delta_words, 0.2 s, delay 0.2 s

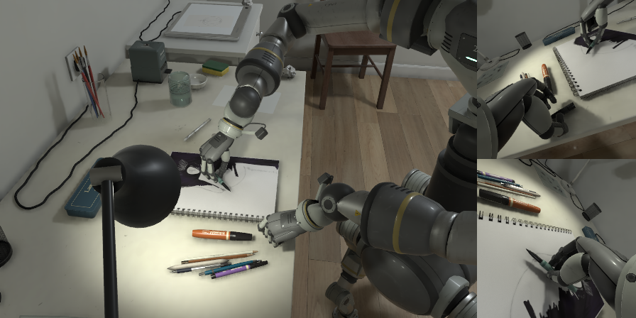R -53 691 827, 0 100 0, -81 0 -59, 5, tips 13 29 104, 20 48 106, 4 47 105, -9 36 47, -18 35 43. L 92 708 646, -1 94 33, 100 0 2, 12, tips 14 -22 91, 14 -57 92, 5 -37 61, -8 -34 54, -18 -33 49. Camera 725, 0 61 79, 100 0 0

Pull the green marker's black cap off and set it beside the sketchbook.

R down 9 away 1 tipaway 0 close 5t502521491i498490496m500490495r500500500l500500500 L up 38 close 2t500500500i501501499m500500500r500500502l500500502
